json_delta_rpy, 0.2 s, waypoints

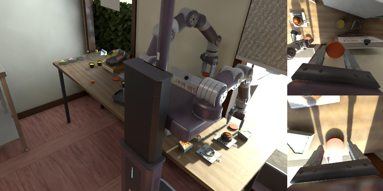R 548 -152 20, 0 0 -100, -7 100 0, 76. L 497 99 322, 0 0 -100, 21 98 0, 58. Base. Camera -700 -585 946, 58 62 -53, 75 -66 5

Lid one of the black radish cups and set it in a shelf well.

{"right": {"position": {"x": 0.1, "y": 0.4, "z": -5.0}, "grip": 0.38}, "left": {"position": {"x": -0.2, "y": 0.1, "z": 0.1}, "grip": 0.51}, "base": {"forward": -0.1, "left": 0.0, "turn_left": 0.0}}
